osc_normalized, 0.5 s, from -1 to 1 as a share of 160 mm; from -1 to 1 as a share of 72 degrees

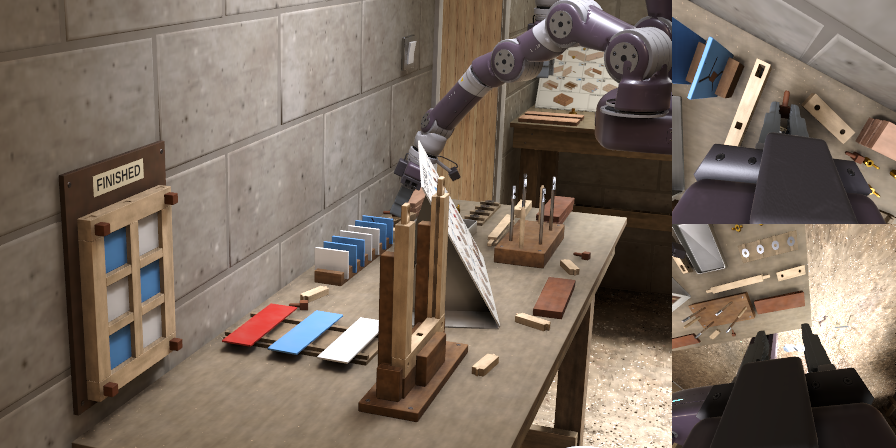R 331 -271 371, -1 0 -100, 0 -100 0, 48. L 604 12 62, 37 12 -92, 28 -96 -1, 15. Base. Camera -168 2297 710, 36 -89 -27, -93 -38 1

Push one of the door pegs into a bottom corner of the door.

[-0.002, 0.000, 0.001, 0.000, 0.000, 0.000, -0.03, -0.330, 0.045, 0.739, 0.029, 0.082, -0.276, 1.00, 0.000, 0.000, 0.000]
